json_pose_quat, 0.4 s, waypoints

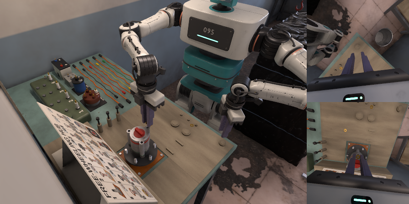R 529 -3 1003, 0 0 -100, 10 99 0, 17. L 287 227 899, 0 0 -100, 71 70 0, 26. Base. Camera 919 358 1602, -56 -47 -68, -65 76 1
{"right": {"position": [0.529, -0.003, 1.003], "rotation": [0.002, -0.050, -0.999, -0.002], "gripper": 0.017}, "left": {"position": [0.287, 0.227, 0.899], "rotation": [0.002, -0.386, -0.923, 0.000], "gripper": 0.026}, "base": [0.000, 0.000, 0.000]}

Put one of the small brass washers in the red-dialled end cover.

{"right": {"position": [0.530, -0.004, 1.000], "rotation": [-0.001, -0.050, -0.999, -0.002], "gripper": 0.012}, "left": {"position": [0.287, 0.227, 0.900]}}
